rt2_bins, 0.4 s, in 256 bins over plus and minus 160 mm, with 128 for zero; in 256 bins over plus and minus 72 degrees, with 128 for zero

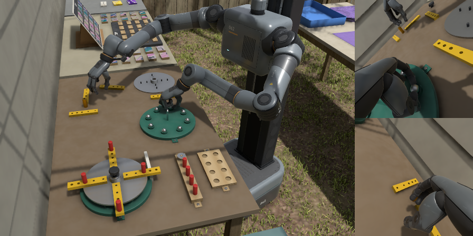R 693 -336 79, 1 0 -100, 100 8 1, 38, tips 17 19 124, 26 74 125, 6 74 125, -13 40 67. L 472 -77 20, -1 1 -100, -82 57 1, 5, tips 17 -31 107, 25 -60 109, 6 -45 63, -13 -42 57. Base. Camera 1182 962 871, -48 -66 -58, -81 59 0

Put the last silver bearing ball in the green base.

0 138 125 131 128 128 124 153 128 128 128 128 128 128 128 128 128 128 128 128 128 128 127 128 128 128 255 128 129 129 129 127 129 128 128 128 128 127 127 128 128 128
